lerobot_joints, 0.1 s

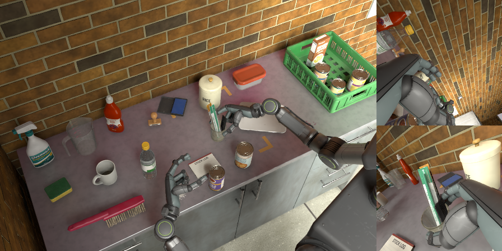R joints 25 18 74 66 -52 15, 753 -197 67, 7 84 -54, 100 -9 0, 64, tips 20 16 148, 28 99 149, 8 98 149, -12 51 67, -26 49 60. L joints 14 12 93 106 -56 20, 607 107 231, -17 -95 26, -98 18 0, 92, tips 18 -1 148, 28 -110 149, 7 -111 150, -12 -48 78, -26 -46 70. Torso joints 892. Camera 52 666 1492, 45 -43 -79, -70 -72 -1
{"right_j1.pos": 25.4, "right_j2.pos": 18.2, "right_j3.pos": 74.2, "right_j4.pos": 66.4, "right_j5.pos": -52.4, "right_j6.pos": 14.7, "right_grip.pos": 56, "right_thumb_x.pos": 19.7, "right_thumb_y.pos": 16.2, "right_thumb_z.pos": 148.1, "right_index_x.pos": 28.5, "right_index_y.pos": 98.7, "right_index_z.pos": 149.4, "right_middle_x.pos": 7.6, "right_middle_y.pos": 98.2, "right_middle_z.pos": 148.6, "right_ring_x.pos": -11.8, "right_ring_y.pos": 51.2, "right_ring_z.pos": 66.7, "right_little_x.pos": -26.1, "right_little_y.pos": 49.3, "right_little_z.pos": 60.4, "left_j1.pos": 13.5, "left_j2.pos": 12.0, "left_j3.pos": 93.0, "left_j4.pos": 106.5, "left_j5.pos": -55.9, "left_j6.pos": 20.2, "left_grip.pos": 80, "left_thumb_x.pos": 17.6, "left_thumb_y.pos": -1.1, "left_thumb_z.pos": 148.0, "left_index_x.pos": 27.8, "left_index_y.pos": -110.5, "left_index_z.pos": 149.3, "left_middle_x.pos": 7.0, "left_middle_y.pos": -110.6, "left_middle_z.pos": 149.6, "left_ring_x.pos": -11.6, "left_ring_y.pos": -48.3, "left_ring_z.pos": 78.0, "left_little_x.pos": -25.7, "left_little_y.pos": -46.4, "left_little_z.pos": 70.5, "t1.pos": 891.6}

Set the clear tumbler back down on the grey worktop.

{"right_j1.pos": 25.4, "right_j2.pos": 18.2, "right_j3.pos": 74.2, "right_j4.pos": 66.4, "right_j5.pos": -52.3, "right_j6.pos": 14.6, "right_grip.pos": 59, "right_thumb_x.pos": 19.9, "right_thumb_y.pos": 13.8, "right_thumb_z.pos": 148.1, "right_index_x.pos": 28.4, "right_index_y.pos": 100.7, "right_index_z.pos": 149.4, "right_middle_x.pos": 7.6, "right_middle_y.pos": 100.7, "right_middle_z.pos": 148.8, "right_ring_x.pos": -12.0, "right_ring_y.pos": 51.5, "right_ring_z.pos": 66.6, "right_little_x.pos": -25.4, "right_little_y.pos": 48.9, "right_little_z.pos": 60.7, "left_j1.pos": 13.5, "left_j2.pos": 12.0, "left_j3.pos": 93.1, "left_j4.pos": 106.5, "left_j5.pos": -55.9, "left_j6.pos": 20.3, "left_grip.pos": 80, "left_thumb_x.pos": 17.7, "left_thumb_y.pos": -1.2, "left_thumb_z.pos": 148.0, "left_index_x.pos": 27.8, "left_index_y.pos": -110.3, "left_index_z.pos": 149.3, "left_middle_x.pos": 7.0, "left_middle_y.pos": -110.8, "left_middle_z.pos": 149.6, "left_ring_x.pos": -11.6, "left_ring_y.pos": -48.4, "left_ring_z.pos": 78.2, "left_little_x.pos": -25.5, "left_little_y.pos": -46.5, "left_little_z.pos": 70.5, "t1.pos": 891.5}
